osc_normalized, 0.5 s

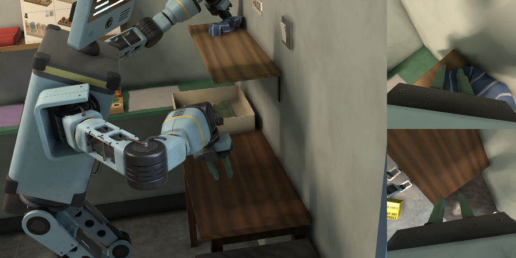R 450 -272 171, 27 -1 -96, 91 -33 26, 33. L 654 646 377, 48 32 -81, 58 -81 2, 27. Base. Camera 252 -1578 994, 8 89 -45, 99 -13 -8

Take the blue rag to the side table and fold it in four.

[0.000, 0.000, 0.000, 0.000, 0.000, 0.000, 0.40, 0.019, -0.029, 0.009, 0.090, 0.064, 0.076, 0.68, 0.000, 0.000, 0.000]
